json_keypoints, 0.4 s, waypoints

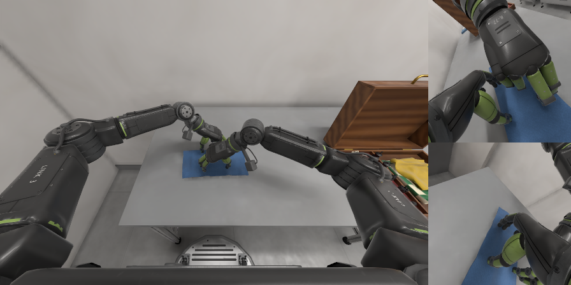R 405 -7 32, 8 3 -100, -6 100 2, 76, tips 15 1 124, 24 92 125, 7 92 125, -10 40 66, -21 39 59. L 493 4 30, -7 0 -100, -6 100 1, 76, tips 15 -1 124, 24 -92 126, 7 -92 125, -10 -41 66, -21 -39 59. Base. Head 0 49. Camera 101 0 530, 66 0 -75, 0 -100 0
{"right": {"points": [395.2, -10.7, 151.8, 407.6, -55.5, 31.1, 401.9, 40.7, 33.3], "thumb": [14.6, 0.8, 124.0], "index": [24.2, 91.9, 125.4], "middle": [6.7, 92.4, 125.0], "ring": [-9.8, 40.4, 66.4], "little": [-21.3, 39.5, 59.0]}, "left": {"points": [501.0, 3.7, 150.2, 489.4, 51.8, 30.8, 495.7, -44.1, 30.2], "thumb": [14.8, -1.1, 124.3], "index": [23.8, -92.1, 125.6], "middle": [6.6, -92.2, 125.4], "ring": [-10.2, -40.6, 65.9], "little": [-21.5, -38.7, 59.4]}, "base": [0.0, 0.0, 0.000], "head": [-0.001, 0.850]}

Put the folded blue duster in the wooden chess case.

{"right": {"points": [396.0, -9.4, 137.2, 408.5, -54.2, 16.5, 402.8, 42.2, 18.8], "thumb": [14.7, 1.3, 123.9], "index": [24.2, 91.4, 125.4], "middle": [6.6, 91.9, 125.0], "little": [-21.1, 39.5, 59.1]}, "left": {"points": [500.5, 3.1, 136.8, 489.0, 51.3, 17.4, 495.4, -44.8, 16.9], "thumb": [14.9, -1.2, 124.3], "index": [23.8, -92.3, 125.6], "middle": [6.6, -92.4, 125.4], "ring": [-10.2, -40.7, 65.7], "little": [-21.2, -38.7, 59.3]}}
